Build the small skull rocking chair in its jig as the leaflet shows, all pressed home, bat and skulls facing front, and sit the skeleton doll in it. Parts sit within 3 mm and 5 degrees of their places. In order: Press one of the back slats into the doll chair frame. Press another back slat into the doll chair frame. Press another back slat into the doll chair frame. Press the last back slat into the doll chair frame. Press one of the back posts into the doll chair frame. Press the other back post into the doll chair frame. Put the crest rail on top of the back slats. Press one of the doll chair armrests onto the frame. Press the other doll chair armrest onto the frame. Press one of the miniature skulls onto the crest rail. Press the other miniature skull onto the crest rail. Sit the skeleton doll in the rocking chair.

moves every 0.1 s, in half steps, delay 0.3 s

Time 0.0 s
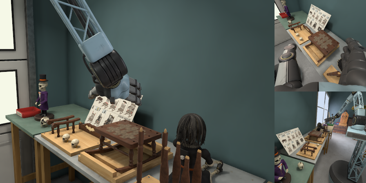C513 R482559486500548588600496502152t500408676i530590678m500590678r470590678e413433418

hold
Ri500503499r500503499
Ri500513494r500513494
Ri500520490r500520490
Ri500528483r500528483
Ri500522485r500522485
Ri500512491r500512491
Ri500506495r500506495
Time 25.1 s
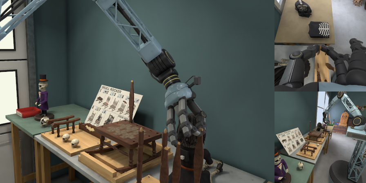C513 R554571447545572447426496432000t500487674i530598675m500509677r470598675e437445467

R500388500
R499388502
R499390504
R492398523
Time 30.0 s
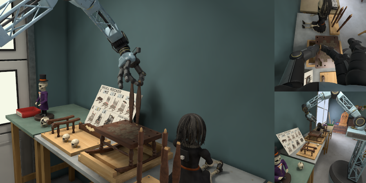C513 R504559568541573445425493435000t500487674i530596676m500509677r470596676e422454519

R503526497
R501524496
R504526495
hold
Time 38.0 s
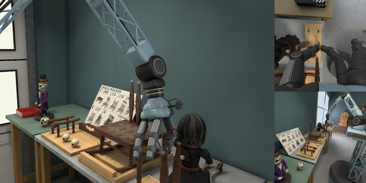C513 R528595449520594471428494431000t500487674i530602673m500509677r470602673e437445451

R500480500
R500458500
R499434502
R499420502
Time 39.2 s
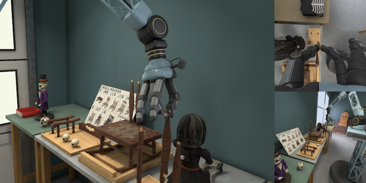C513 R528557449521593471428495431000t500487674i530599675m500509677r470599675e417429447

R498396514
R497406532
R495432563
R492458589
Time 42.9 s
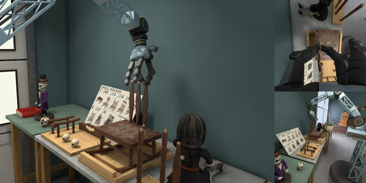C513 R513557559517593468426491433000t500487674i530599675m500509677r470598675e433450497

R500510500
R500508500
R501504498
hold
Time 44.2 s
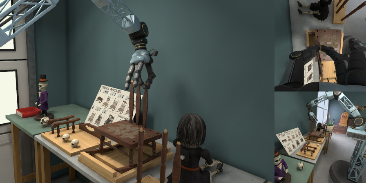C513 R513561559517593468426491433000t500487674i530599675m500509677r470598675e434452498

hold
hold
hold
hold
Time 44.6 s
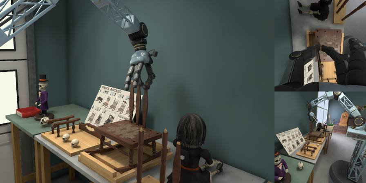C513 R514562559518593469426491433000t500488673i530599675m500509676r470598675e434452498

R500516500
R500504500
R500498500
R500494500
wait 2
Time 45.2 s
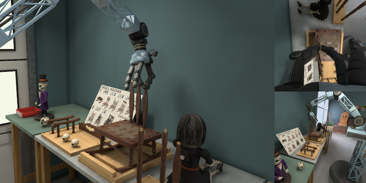C513 R513561559517593468426491433000t500487674i530599675m500509676r470598675e434452498

R502500501t500515493m500475487
R502502501t500500499m500499500
R500502500t500499500m500500501
R500500500m500500499
R502490499t500499500m500500499
R506476493
R510456480t500495500i500502499m500503499r500502499e486482490
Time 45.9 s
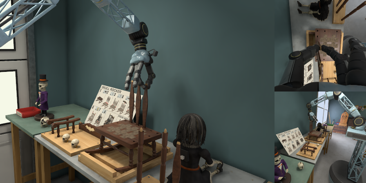C513 R513561559517593468426491433003t500486674i530599675m500512678r470598675e434452498

R514446465499500498500t500492501i500514492m500508500r500514492
R520466437495500495500i500515491r500515491
R524498409492500492500i500513492m500506501r500513492
R527516396491500489500t500498501i500507495r500507495
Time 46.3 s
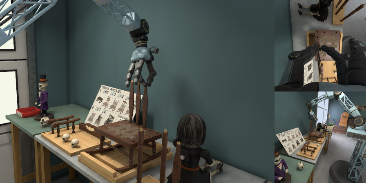C513 R515555556517593468426491433007t500483674i530600675m500514677r470600675e431448495

R525518395491498489500i500505496r500506495
R523518396489498489500t500499501i500507494r500507494
R523520396489500489500
R525518397491500489500r500506495
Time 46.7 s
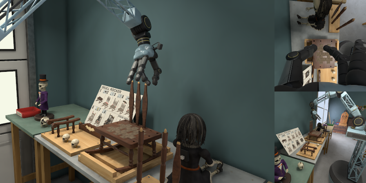C513 R521554536524590463426492433020t500477675i530615665m500521678r470615665e428442487

R525518395491500489500i500505496
R525518395491500489500
R525520397491500489500i500505496r500505496
R525520397489498489500i500505495r500505496
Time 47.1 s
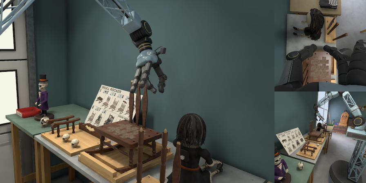C513 R526558513531585457426493433021t500477676i530617664m500521678r470618663e426439481

R523520396489498489500
R523518396491500489500i500504496
R525520397491500489500r500502498
R525536405491500489500
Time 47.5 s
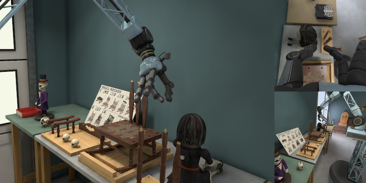C513 R532562490538579451426494433021t500477676i530621660m500521678r470623658e426438476

R521554417492500492500
R516580442495500495500i500505496
R513596468
R507596490i500503497
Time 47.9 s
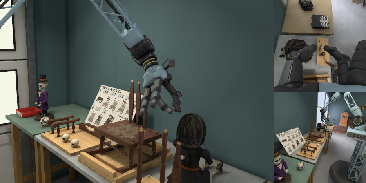C513 R537568469544572446426495433021t500477676i530621660m500521678r470623659e430440473

R505584497
R501564498
R500546500
R499522502
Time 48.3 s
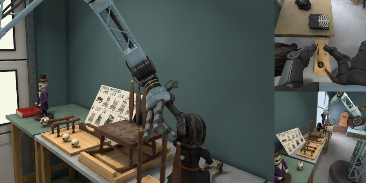C513 R539588462545571445426496433021t500477676i530625657m500521678r470623659e440450476

R499506502
hold
hold
hold
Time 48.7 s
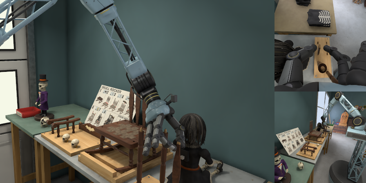C513 R539596462545571445426496433021t500477676i530625657m500521678r470623659e443454477

R502498501t500504500m500498501r500502498
R502496499t500505500m500496501
Rt500505500m500495500
Rt500505500m500494500
Rt500505500m500494500
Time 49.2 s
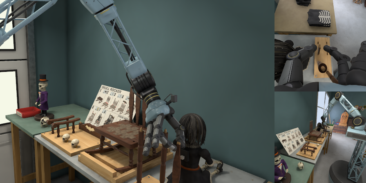C513 R540596462545571445426496433019t500478676i530625657m500520678r470623659e443454477

Rt500505500m500495500
Rt500505500m500494500
Rt500505500m500494500
Rt500506497i500498501m500489495r500502498
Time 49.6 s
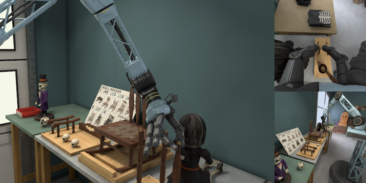C513 R540596462545571445426496433006t500484676i530625657m500514679r470622659e443454477

Rt500518491i500493506m500472484r500499501
Rt500528483i500493506m500457470r500495504
Rt500531481i500492506m500455467r500492506
Rt500531482i500492506m500454468r500491507
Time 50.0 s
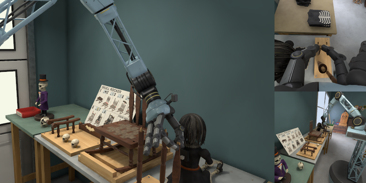C513 R540595462545571445426496433001t500486676i530623658m500511679r470622660e443454477

Ri500492506r500492506
R500496500i500492505r500492505
R499480502i500492505
R500458500i500492505r500495503
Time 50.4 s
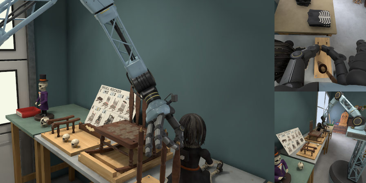C513 R540596462545571445426496433000t500488675i530614665m500510678r470614666e443454477

R500434500i500492505r500493504
R500418500i500492504
R500404500i500493503
R499396498i500495502r500497501
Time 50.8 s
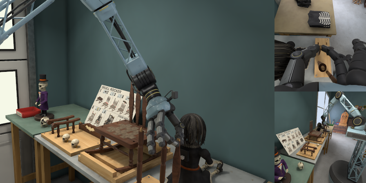C513 R540589462545571445426496433000t500488675i530604671m500510678r470606671e439449475

R501390498
R500390500498500499500i500498501r500497501
R500390500r500496501
R500392500
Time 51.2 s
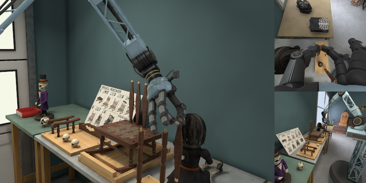C513 R540568462545571446426496433000t500488675i530596675m500510678r470599675e428438471

R501392498
R499392504
R497396520
R493406540
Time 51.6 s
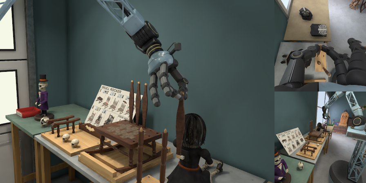C513 R540544462545570445426496433000t500488675i530595676m500510678r470595676e417430467

R487436569
R482464593499502502500
R480486607
R480498607498502501500
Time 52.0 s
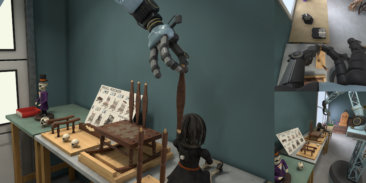C513 R539523468546570445426496433000t500488675i530595676m500510678r470595676e409425468

R478502606
R478502608500504500500
R478502608
R480500607498502501500
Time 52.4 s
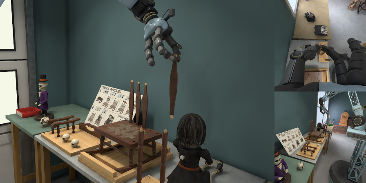C513 R534520490544570444425494434000t500488675i530595676m500510678r470595676e411428476

R481500605
R480502607
R479512604500502500500
R478526600
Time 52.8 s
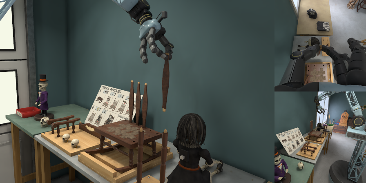C513 R530520514542570443424493436000t500488675i530595676m500510678r470595676e416433487

R481552588
R482572572499500502500
R484588556
R488596542
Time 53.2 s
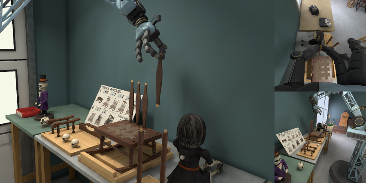C513 R525524537542570442423493436000t500488675i530595676m500510678r470595676e420440499

R492592529
R495582519
R495562509
R497542503
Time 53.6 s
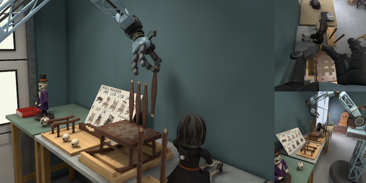C513 R522544548541570442423492437000t500488675i530595676m500510678r470595676e426450508

R498522499
hold
hold
hold
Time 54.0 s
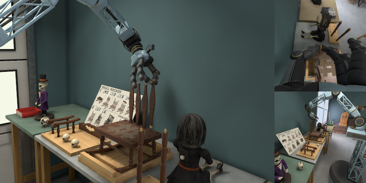C513 R521556550541570442423492436000t500488675i530595676m500510678r470595676e428454510

hold
hold
R504500501
R505502504
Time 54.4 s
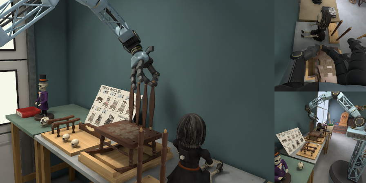C513 R521556550541570442423492436000t500488675i530595676m500510678r470595676e428454510

R503506503
R500508500
R500508500
R500510500
R500510500
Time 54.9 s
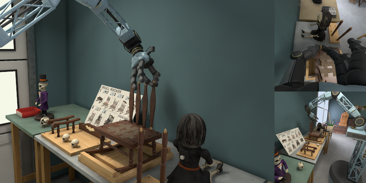C513 R522557551541570442423492436000t500488675i530595676m500510678r470595676e429455511

R500508500
hold
hold
hold
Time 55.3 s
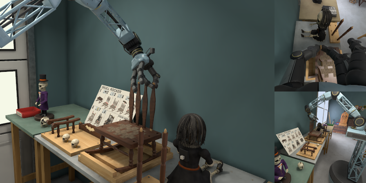C513 R522559550541570442423492436000t500488675i530595676m500510678r470595676e429455511

R501510498
R501522498
R503526497
R501524496
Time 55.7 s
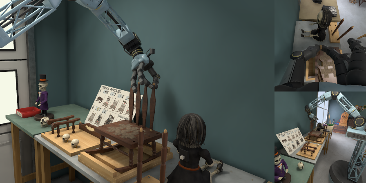C513 R522560550541570442423492436000t500488675i530595676m500510678r470595676e430456511

hold
R503522497
hold
hold
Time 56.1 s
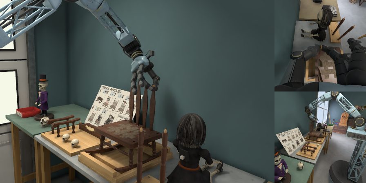C513 R522562550542570442423493436000t500489674i530595676m500510678r470595676e430457512

hold
R501512498
R499502502
R499498502
R500494500
R500494500
hold
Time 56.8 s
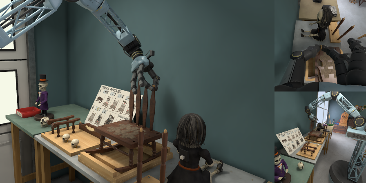C513 R522561550541570442423492436000t500488675i530595676m500510678r470595676e430456512

hold
R500500500t500516493m500474487
R500502500t500500499m500499500
Rt500499500m500501500
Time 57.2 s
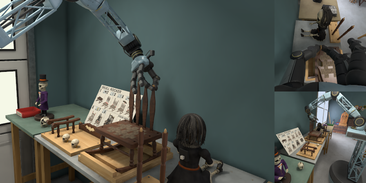C513 R522561550541570442423492436000t500488675i530595676m500510678r470595676e430456511

R502500499
R503490497t500500499
R505474491t500499500i500502499m500500499r500502499
R505454476501498498500t500495500i500504498m500504499r500504498e482470484
R503448459499496498500t500489500i500515492m500509499r500516492
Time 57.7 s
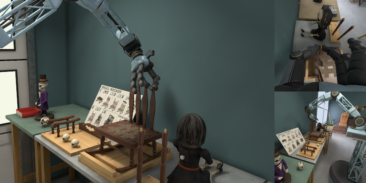C513 R522561550541570442423492436003t500486675i530595676m500513679r470595676e430456511

R490470431499492496500t500486500i500520488m500511500r500520489
R479504405497486495500t500486501i500519488m500512501r500516490
R473522390495484495500t500491501i500515489r500514490
R472524392496484493500i500510493m500505500r500510492
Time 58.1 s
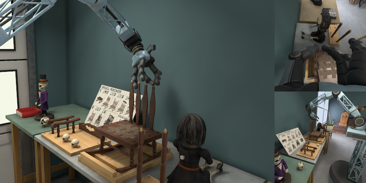C513 R523552544544569443425493435015t500480675i530604671m500518678r470605671e425447505

R473524395498484493500i500506495r500508494
R474524395497484495500
R472524392497486495500
R474524393497486495500i500501499
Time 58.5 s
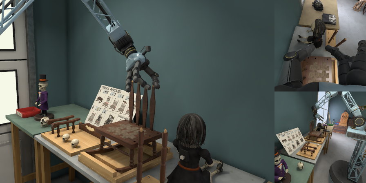C513 R517556521554565447433495426035t500470676i530622659m500528678r470622659e416435493

R474524393497486495500
R474524393495484495500
R474528395496484493500
R476538402498486493500
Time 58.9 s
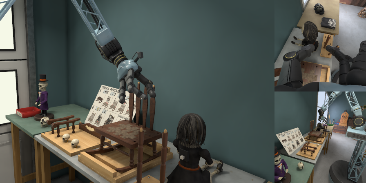C513 R512561498563562453442497419036t500469676i530624657m500528678r470625657e409428484

R481564426499490498500
R489588457498494499500
R497594482
R501584496
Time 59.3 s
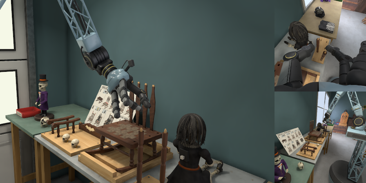C513 R506569476571558459452497413036t500469676i530625657m500528678r470625657e411428479

R500564500
R499546502
R499524502
hold
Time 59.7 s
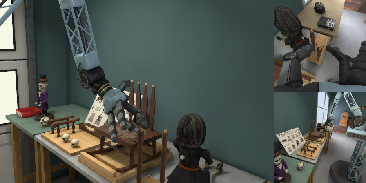C513 R506588472571558460453497412036t500469676i530625657m500528678r470625657e426439483

hold
hold
hold
Rt500504500m500497500
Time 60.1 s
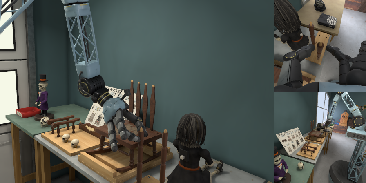C513 R506592472571557460453497412036t500469676i530625657m500528678r470625657e428441484

Rt500505500m500495500
R499498498t500505500
Rt500505500m500495500
R500500500t500505500m500495500
Rt500505500m500495500
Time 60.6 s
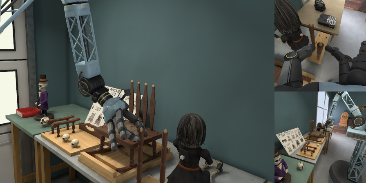C513 R506592472571558460453497412028t500473676i530625657m500525678r470625657e428441484

Rt500505500m500495500
Rt500505500m500495500
Rt500505498i500499501m500492497
Rt500517493i500494505m500474488r500497503
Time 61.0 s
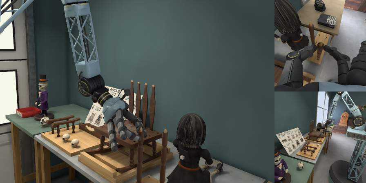C513 R506592472571558460453497412018t500478676i530625657m500520678r470625657e428441484

Rt500528486i500493506m500458475r500493506
Rt500531483i500492506m500454471r500492506
Rt500531484i500492506m500454471r500492506
Ri500492506r500492506
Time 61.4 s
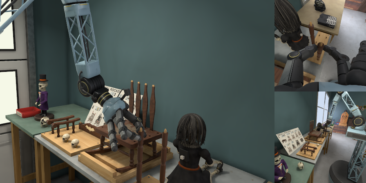C513 R506592472571558460453497412013t500481675i530620661m500517677r470622660e428441484

Ri500492505m500453471r500492505
Ri500492505r500492505
Ri500492505r500492505
Ri500492505r500492505
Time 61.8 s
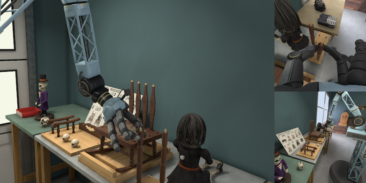C513 R506592472571558460453496412013t500482675i530611667m500517677r470612667e428441484

Ri500492505r500492505
Ri500492504r500493503
hold
Rr500497501
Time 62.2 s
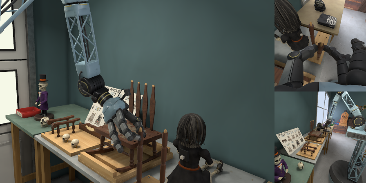C513 R506592472571558460453496412013t500482675i530601673m500517677r470602673e428441484

Ri500498501r500497501
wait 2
R500480500
R500458500
R498434499
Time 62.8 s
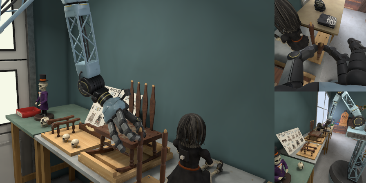C513 R506592472571558460453496412013t500482675i530595676m500517677r470595676e428441484

R498420499
R500406500
R499398502
R496396515
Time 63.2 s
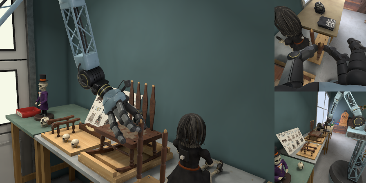C513 R506580472571558460453497412013t500482675i530595676m500517677r470595676e417432481

R490406535
R483430562
R478456585
R474480599e493500523
